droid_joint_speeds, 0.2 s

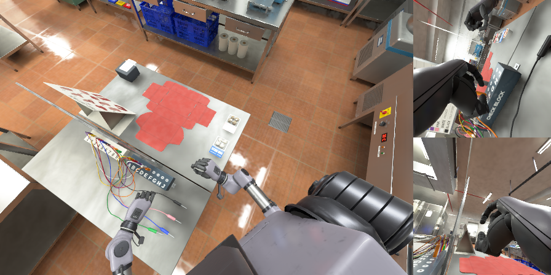R joints -33 -3 106 137 -45 -118, 333 -35 175, 72 63 -28, 44 -10 89, 8, tips 15 30 108, 22 63 109, 5 43 74, -11 40 66, -27 38 60. L joints -29 27 120 76 -40 -97, 361 228 106, 63 -15 -77, -21 92 -34, 8, tips 15 -30 108, 22 -63 109, 5 -44 73, -11 -41 65, -27 -38 58. Torso joints 577. Base. Head -34 69. Camera 206 -32 861, 30 -20 -93, -57 -82 0

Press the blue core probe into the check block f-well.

[0.00, 0.00, 0.00, 0.00, 0.00, 0.00, 0.91, 0.000, 0.000, 0.000, 0.000, 0.000, 0.000, 0.000, 0.000, 0.000, 0.000, 0.000, 0.000, 0.000, 0.000, 0.000, -0.28, 0.29, 0.26, -0.50, -0.13, 1.39, 0.91, 0.000, 0.000, 0.000, 0.000, 0.000, 0.000, 0.000, 0.002, 0.005, 0.000, 0.003, 0.005, 0.000, 0.000, 0.000, 0.000, 0.000, 0.000, 0.00, 0.00, 0.00]
